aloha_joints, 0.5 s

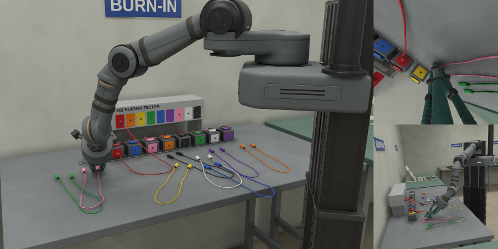R joints -30 40 104 54 85 -42 71, 677 -183 22, 33 -64 -70, -32 62 -72, 17. Torso joints 938. Base. Camera 113 973 526, 19 -95 -26, -98 -20 0
[-0.516, 0.702, 1.821, 0.941, 1.488, -0.727, 1.240, 0.13, 0.938, 0.000, 0.000, 0.000]

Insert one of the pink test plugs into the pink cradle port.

[-0.491, 0.674, 1.853, 0.903, 1.491, -0.721, 1.228, 0.00, 0.938, 0.000, 0.000, 0.000]
